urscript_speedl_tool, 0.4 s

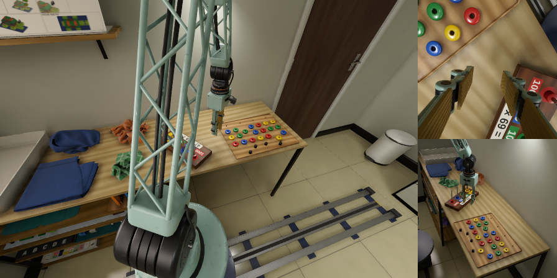R 49 586 698, -2 100 0, -46 -1 -89, 54. Base. Head -108 44. Camera 727, 0 69 72, 100 0 0

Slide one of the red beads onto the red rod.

speedl(in_tool([0.205, -0.088, 0.106, -0.01, -0.01, -0.27]), a=5)
rq_move(177)
set_base([0.000, 0.000, 0.000])
set_head([0.00, 0.00])
